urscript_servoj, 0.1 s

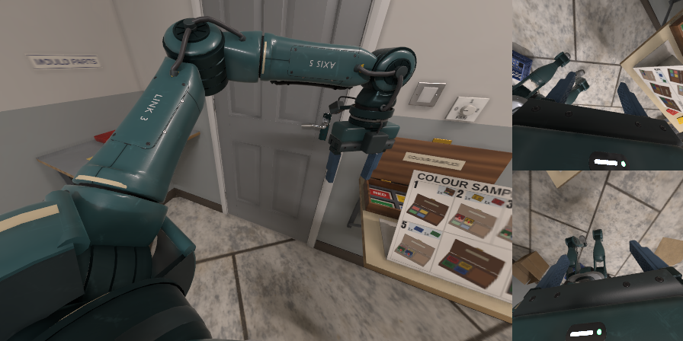R joints 155 40 -121 100 -43 100 -130, 364 -200 454, 0 0 -100, 0 -100 0, 110. L joints 128 23 -116 85 -55 84 -81, 482 104 328, 1 -1 -100, 73 -68 1, 78. Torso joints 363. Base. Head 40 33. Camera 96 58 551, 64 54 -54, 64 -77 0
servoj([2.6978, 0.7044, -2.1049, 1.7377, -0.7434, 1.7373, -2.2711]) # right
rq_move(0) # right
servoj([2.2296, 0.3997, -2.0276, 1.4857, -0.9564, 1.4740, -1.4057]) # left
rq_move(74) # left
set_torso([0.363])
set_base([0.000, 0.000, 0.0000])
set_head([0.6990, 0.5768])

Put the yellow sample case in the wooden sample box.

servoj([2.6965, 0.7059, -2.1059, 1.7367, -0.7446, 1.7375, -2.2732]) # right
servoj([2.2283, 0.3963, -2.0277, 1.4819, -0.9560, 1.4753, -1.4066]) # left
set_base([0.013, -0.009, -0.0112])
set_head([0.6963, 0.5761])
